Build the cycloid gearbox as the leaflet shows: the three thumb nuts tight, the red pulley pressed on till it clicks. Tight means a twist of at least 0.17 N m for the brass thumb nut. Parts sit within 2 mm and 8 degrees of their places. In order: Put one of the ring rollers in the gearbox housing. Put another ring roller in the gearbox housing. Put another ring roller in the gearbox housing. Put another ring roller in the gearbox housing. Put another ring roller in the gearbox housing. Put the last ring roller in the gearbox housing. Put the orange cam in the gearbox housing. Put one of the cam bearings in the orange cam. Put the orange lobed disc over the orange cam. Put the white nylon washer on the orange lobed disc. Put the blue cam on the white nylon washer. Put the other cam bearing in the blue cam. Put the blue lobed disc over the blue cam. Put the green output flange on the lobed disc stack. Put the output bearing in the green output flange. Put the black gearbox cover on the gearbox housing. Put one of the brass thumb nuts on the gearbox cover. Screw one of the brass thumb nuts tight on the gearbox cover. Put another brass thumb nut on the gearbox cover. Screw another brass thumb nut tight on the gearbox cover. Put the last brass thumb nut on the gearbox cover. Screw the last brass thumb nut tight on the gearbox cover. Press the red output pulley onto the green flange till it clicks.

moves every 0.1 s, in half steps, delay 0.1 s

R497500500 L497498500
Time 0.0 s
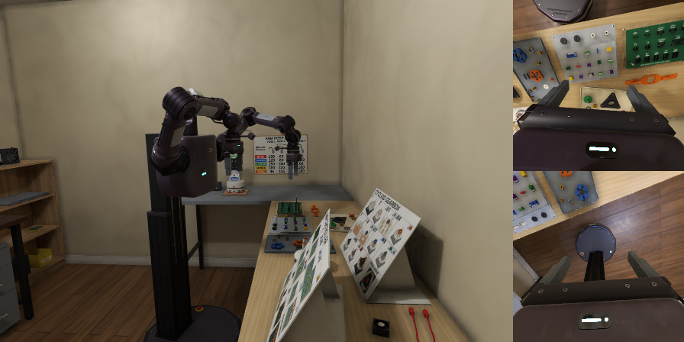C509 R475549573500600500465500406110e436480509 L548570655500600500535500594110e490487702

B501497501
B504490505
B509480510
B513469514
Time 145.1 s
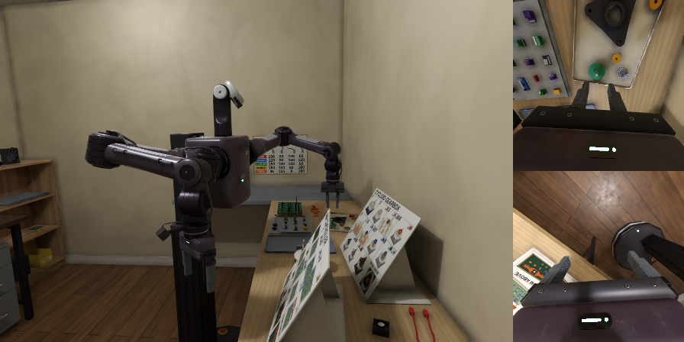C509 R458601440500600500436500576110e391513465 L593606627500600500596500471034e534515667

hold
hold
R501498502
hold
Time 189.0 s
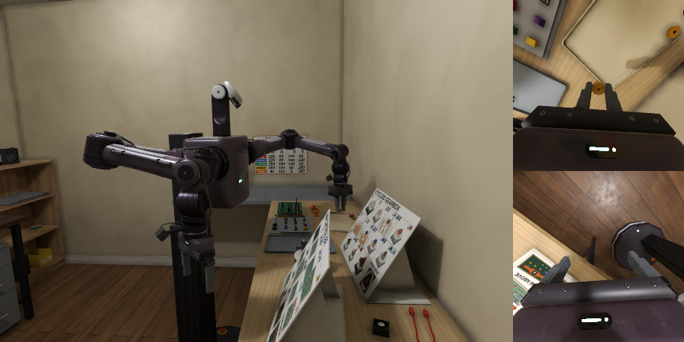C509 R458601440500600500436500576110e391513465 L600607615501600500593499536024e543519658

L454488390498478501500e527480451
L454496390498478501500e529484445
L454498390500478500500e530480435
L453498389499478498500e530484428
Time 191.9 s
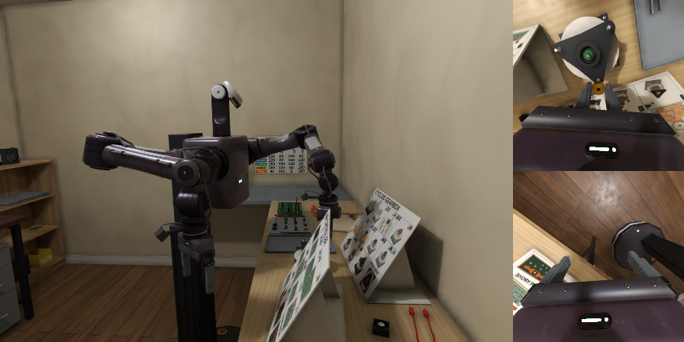C509 R458601440500600500436500576110e391513465 L562606520500600500552500585024e555514591

L497514502
L500512503
L500506503
hold
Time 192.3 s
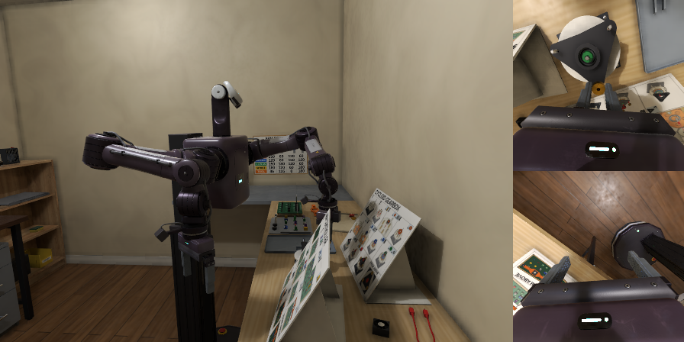C509 R458601440500600500435500576110e391513465 L562609521500600500552500585024e556516591

hold
L498508504
L498516504500508500500
L500512503500548500500
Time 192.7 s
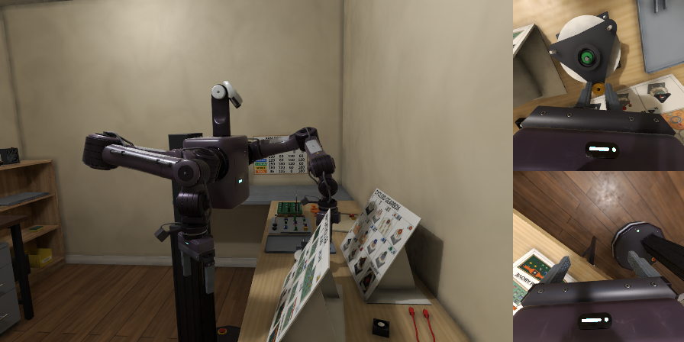C509 R458601440500600500436500576110e391513465 L562611521500600500553500585024e556516591

L500504503502590499500e491476487
L500500503499610498500
L500500503500614500500
L500500503502614499500e483466483
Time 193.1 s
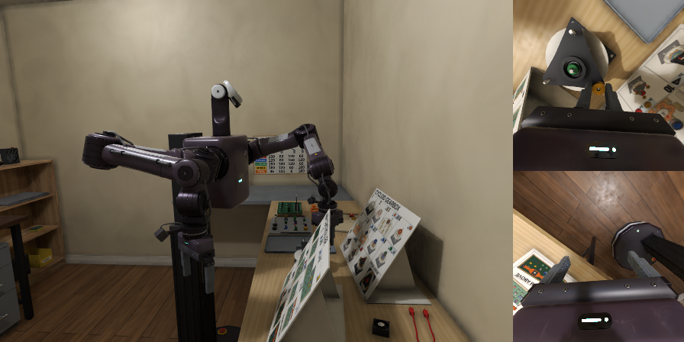C509 R458601440500600500436500576110e391513465 L562612520500600499594500533024e555513589

L500500503500614497500
L500500503500614497500
L501500504502614499500e479468481
L501500504500614500500
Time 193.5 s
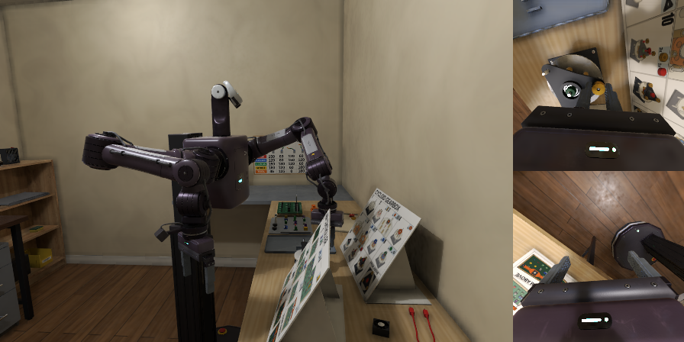C509 R458601440500600500435500576110e391513465 L562612520500600500586500449024e552506587

L501500504499612498500
L501500504500612497500
L501500504500614497500e492494489
L500500503502614499500e503508498
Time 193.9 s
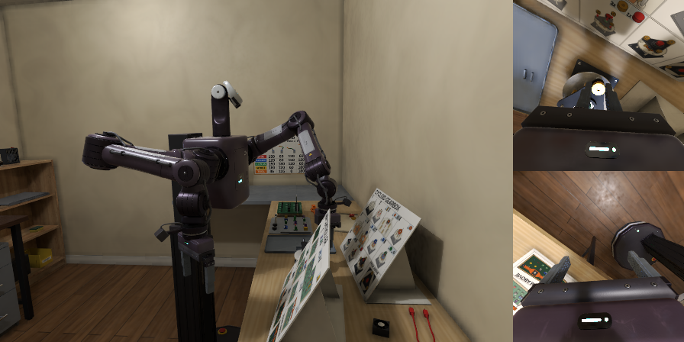C509 R458601440500600500436500576110e391513465 L562612520500600500517500401024e547499583

L501500502500612500500e501504494
L501500502500612500500e498500494
L501500502499614498515e499502496
L501500502499614498507e502504499
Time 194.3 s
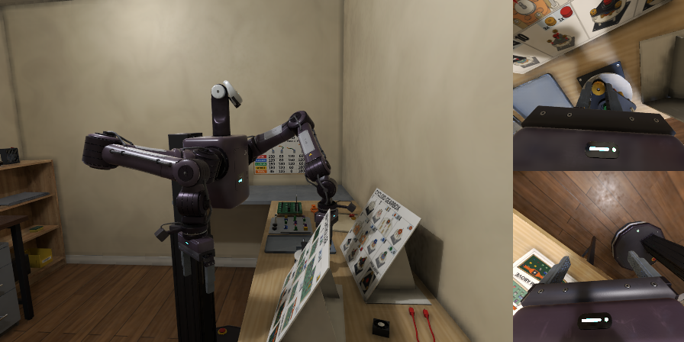C509 R458601440500600500435500576110e391513465 L562612520500600500436500423024e547499583

L501500502500606500500e499504496
L500500503500566500500
hold
L498498501499504498500
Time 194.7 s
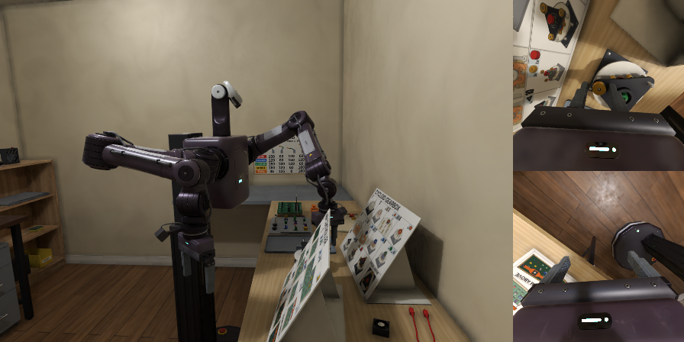C509 R458601440500600500435500576110e391513465 L562612521500600500403500474039e547499583

hold
hold
hold
hold
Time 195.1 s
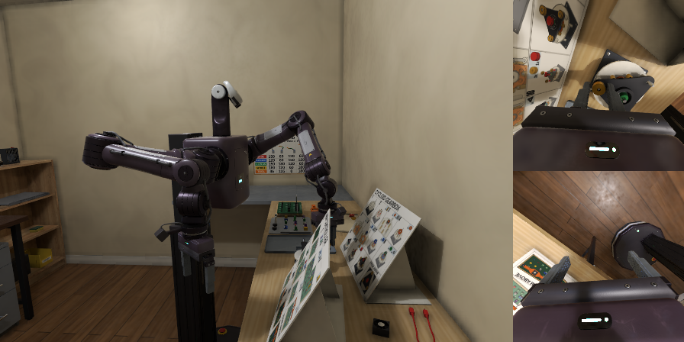C509 R458601440500600500435500576110e391513465 L562612521500600500403500475031e547499583

L500500503500452500500
L498498501500406500500
L500498503498392501500
L500500503500392500500
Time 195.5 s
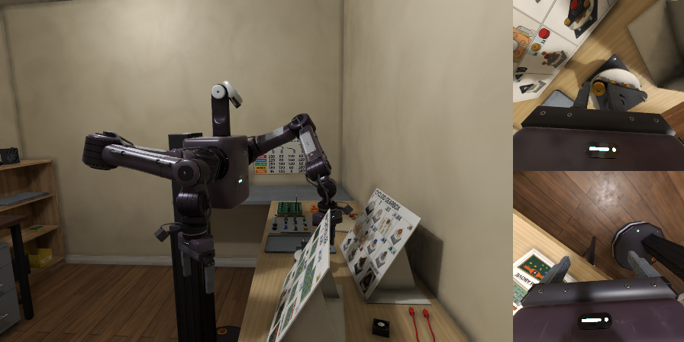C509 R458601440500600500436500576110e391513465 L562612520500600500424500435031e549502585

L498500504500390500500
L497498502500390500500e513530508
L498498501500390500500
L500498503500392500500
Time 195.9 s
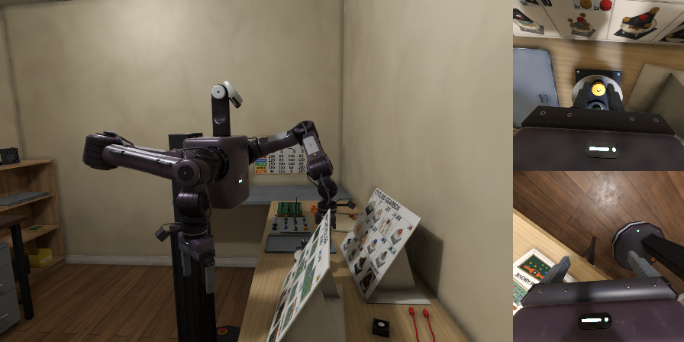C509 R458601440500600500435500576110e391513465 L562612520500600500508500400031e554511588

L498498504500392500500
L497500502500390500500e508526504
L498500501500392500500e503512500
L500498503500392500500e500506497
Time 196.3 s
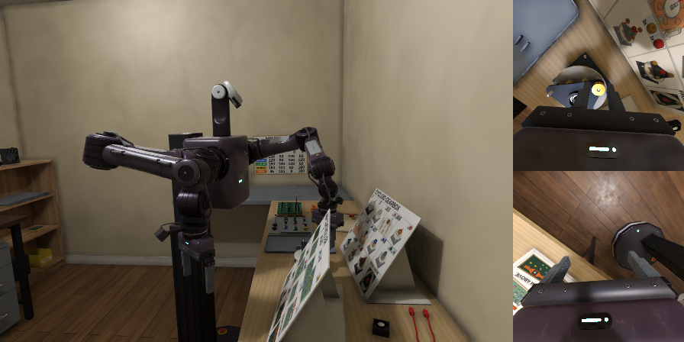C509 R458601440500600500436500576110e391513465 L562612521500600500573500431031e556516590

L497498502500390500500e500500500
L500498503500390500500e501504502
L500498503500392500500e500502500
L500498503500390500500e499504496
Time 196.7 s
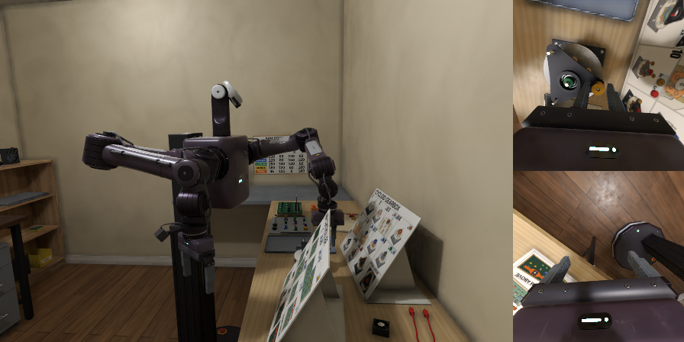C509 R458601440500600500436500576110e391513465 L562612521500600500600500507031e556517590

L498498501499390498500e498500494
L498500501497398500469
L498498501498438501500
L498498504500478500500
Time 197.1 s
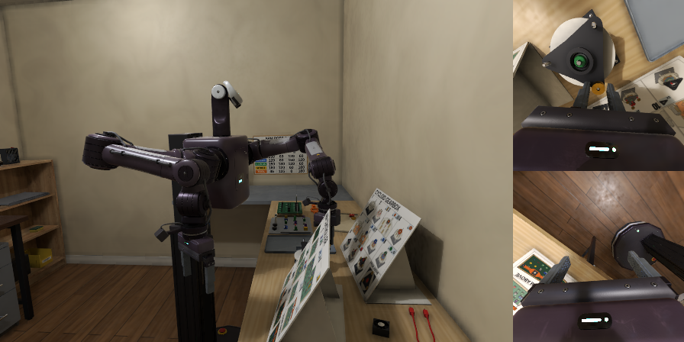C509 R458601440500600500435500576110e391513465 L562612520500600500567500575031e556518591

hold
hold
hold
L500500503500508500500e496492491
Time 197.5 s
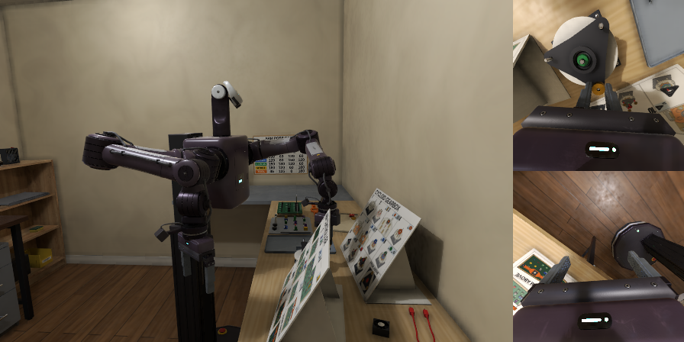C509 R458601440500600500435500576110e391513465 L562612520501600500563500577024e557519591

L500500503500546500500e494482492
L500500503500588500500
L500500503500606500500
L500500503500610500500e487468485
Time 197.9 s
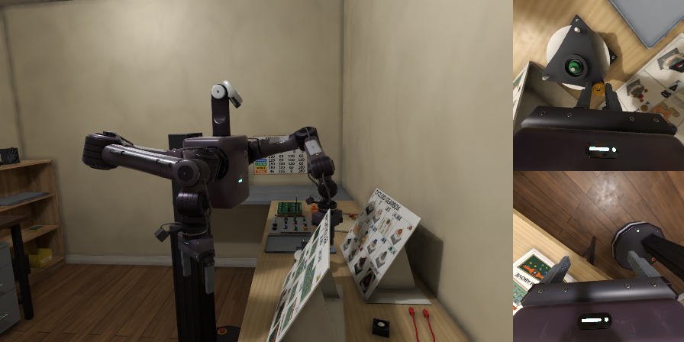C509 R458601440500600500436500576110e391513465 L562612521500600500591500542024e556516590

L500500503502610499500
L500500503502608499500
L500500503500610500500
L500500503499610498500e481466484
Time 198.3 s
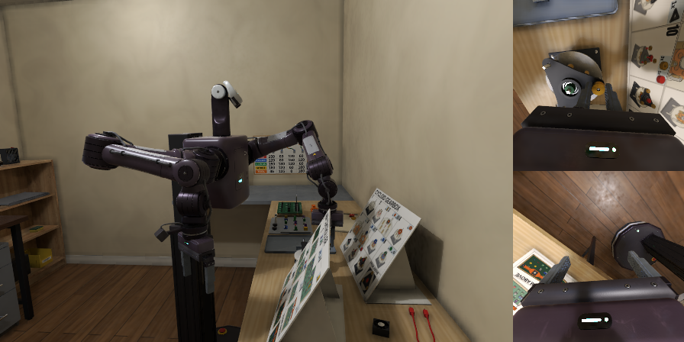C509 R458601440500600500436500576110e391513465 L562612521500600500592500461024e553509588

L500500503499610498500
L500500503502608499500
L500500503500608497500
L500500503499610498500e486482488
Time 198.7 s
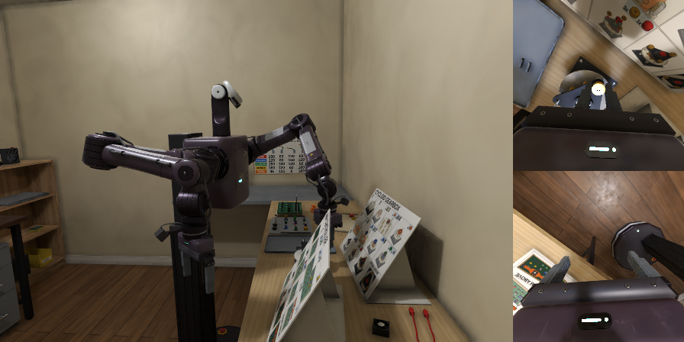C509 R458601440500600500436500576110e391513465 L562612520500600500532500405024e549502585

L500500503500610500500e493492493
L500500503500608500500e497498495
L500498503500610500500e498500497
L500498503500610500514e500502497
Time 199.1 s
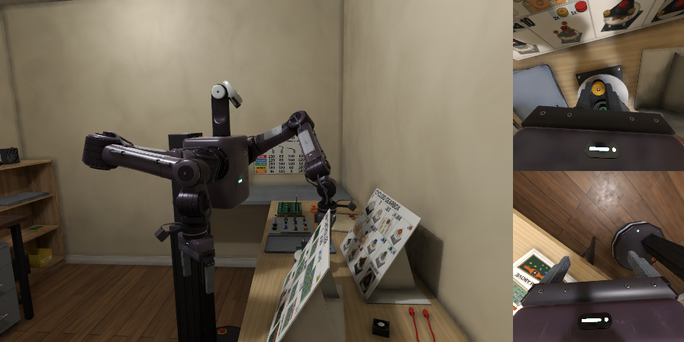C509 R458601440500600500436500576110e391513465 L562612520500600500451500413024e547499583

L500498503500608500507e500502497
L500498503499602498500e500504497
L500498503499562498500
L498498501500522500500
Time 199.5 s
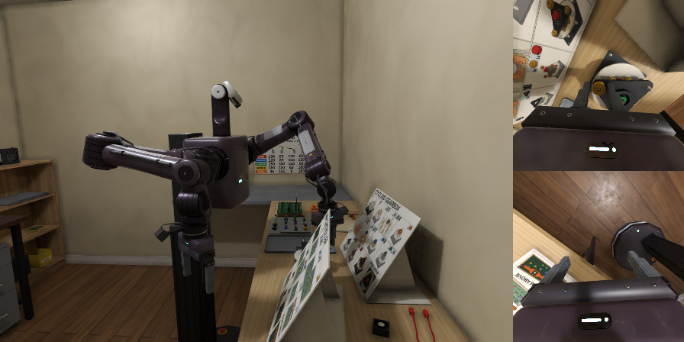C509 R458601440500600500435500576110e391513465 L562612521500600499404500471031e547499583

hold
hold
hold
hold
L498500504500450500500
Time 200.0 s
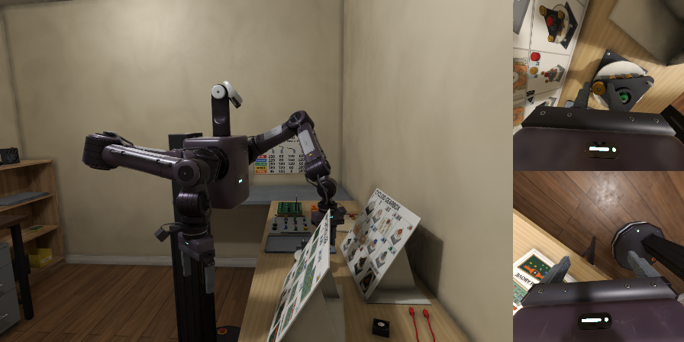C509 R458601440500600500436500576110e391513465 L562612520500600500403500475031e547499583

L500500503500402500500
L500500503500386500500
L500498503500386500500
L498498504500386500500
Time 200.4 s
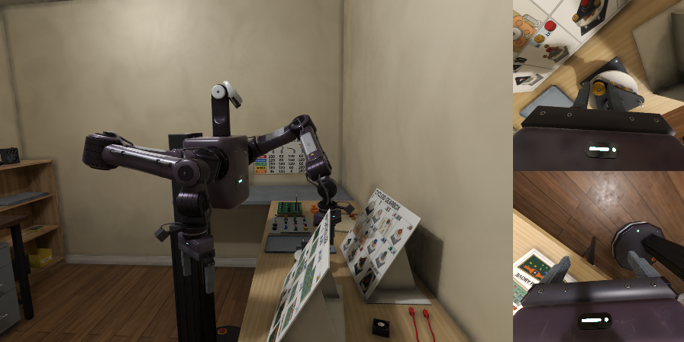C509 R458601440500600500436500576110e391513465 L562612520500600500433500426031e551504586

L497500502500386500500
L497500502500388500500e512532506
L500498503500386500500
L500498503500386500500
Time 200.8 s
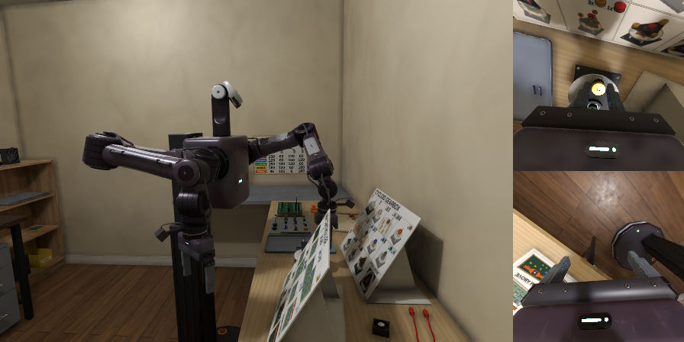C509 R458601440500600500435500576110e391513465 L562612521500600500514500401031e554512589

L498500501500386500500e508528504
L498500501500386500500e502508499
L500498503500386500500e499496498
L500498503500386500500e500500500
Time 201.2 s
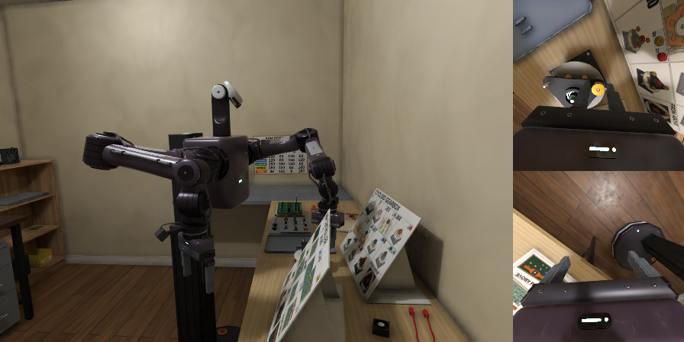C509 R458601440500600500436500576110e391513465 L562612521500600500585500447031e556517590

L497498502500386500500e499498498
L497498502500386500500e499504496
L498498501500386500500e499504496
L500500503500386500500e502510499
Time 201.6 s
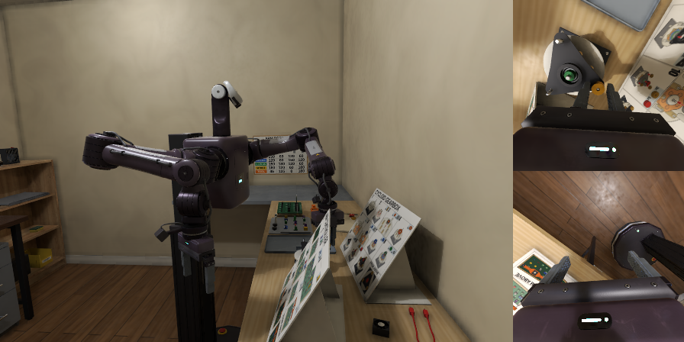C509 R458601440500600500436500576110e391513465 L562612520500600500595500531031e556517590

L500498503499394498469
L500500503499434498500
L500500503498476501500
hold
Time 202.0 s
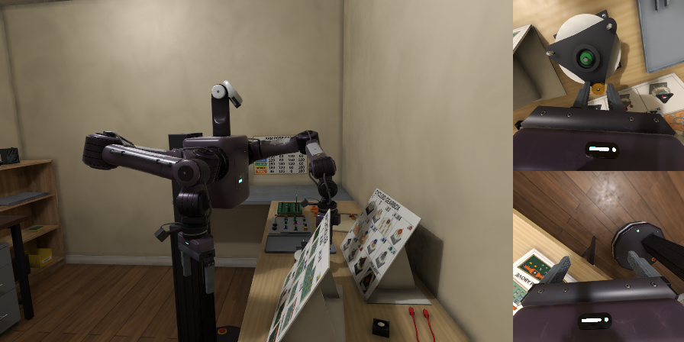C509 R458601440500600500436500576110e391513465 L562612521501600500551500586031e557520591

hold
hold
hold
hold
